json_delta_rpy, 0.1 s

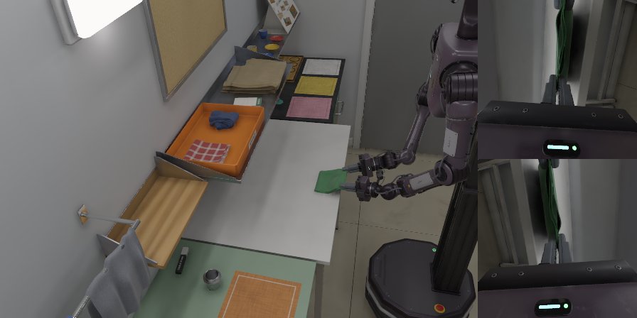R 424 -63 45, 95 23 -21, 22 0 98, 4. L 424 57 45, 95 -24 -22, -23 0 -97, 4. Base. Camera 362 1566 1324, 27 -76 -59, -96 -28 -8

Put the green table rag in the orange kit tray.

{"right": {"position": {"x": 3.7, "y": 1.1, "z": 13.5}, "rotation": {"roll": -0.1, "pitch": 0.5, "yaw": 0.0}, "grip": 0.01}, "left": {"position": {"x": 4.3, "y": 1.2, "z": 13.6}, "rotation": {"roll": 0.0, "pitch": 0.5, "yaw": 0.0}, "grip": 0.00}}
